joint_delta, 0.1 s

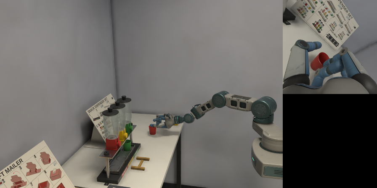R joints 73 -46 82 54 -31 -29 67, 810 -350 88, 98 -1 -19, 0 -100 1, 75, tips 0 -47 158, -11 0 122, 0 47 158, 24 0 96. Torso joints 580. Base. Camera 365 1473 851, 27 -92 -28, -96 -27 -4

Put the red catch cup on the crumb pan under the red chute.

R499503506497498498497500t500501499i497500495m500500500r500500503 B500500500
